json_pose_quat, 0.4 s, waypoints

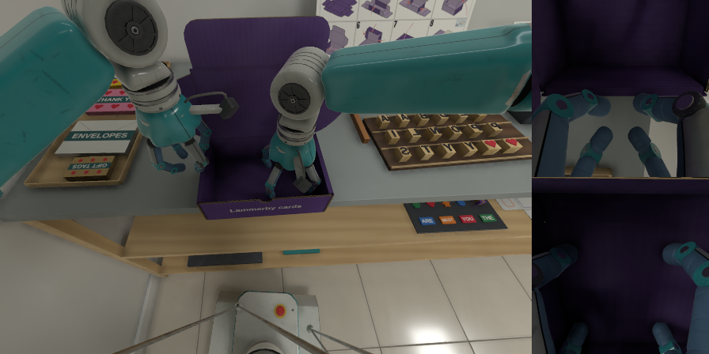R 401 -33 815, 0 0 -100, 61 79 0, 94, tips 0 -54 123, 54 0 123, 0 53 123, -54 0 123. L 376 149 893, 2 -1 -100, -62 -78 0, 29, tips 0 24 121, 20 0 120, 0 -19 120, -19 0 120. Base. Head 3 56. Camera 146 3 1183, 56 3 -82, 4 -100 0
{"right": {"position": [0.401, -0.033, 0.815], "rotation": [0.001, 0.324, 0.946, 0.002], "gripper": 0.094, "thumb": [0.000, -0.054, 0.123], "index": [0.054, 0.000, 0.123], "middle": [0.000, 0.053, 0.123], "ring": [-0.054, 0.000, 0.123]}, "left": {"position": [0.376, 0.149, 0.893], "rotation": [0.004, 0.944, -0.331, 0.010], "gripper": 0.029, "thumb": [0.000, 0.024, 0.121], "index": [0.020, 0.000, 0.120], "middle": [0.000, -0.019, 0.120], "ring": [-0.019, 0.000, 0.120]}, "base": [0.000, 0.000, 0.000], "head": [0.044, 0.970]}

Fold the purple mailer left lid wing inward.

{"right": {"position": [0.400, -0.036, 0.805], "rotation": [0.000, 0.326, 0.946, 0.000], "thumb": [0.000, -0.053, 0.123], "index": [0.043, 0.000, 0.124], "middle": [0.000, 0.054, 0.123], "ring": [-0.043, 0.000, 0.125]}, "left": {"position": [0.384, 0.220, 0.906], "rotation": [0.116, 0.925, -0.323, 0.160], "gripper": 0.076, "thumb": [0.000, 0.045, 0.123], "index": [0.045, 0.000, 0.123], "middle": [0.000, -0.045, 0.123], "ring": [-0.045, 0.000, 0.123]}}
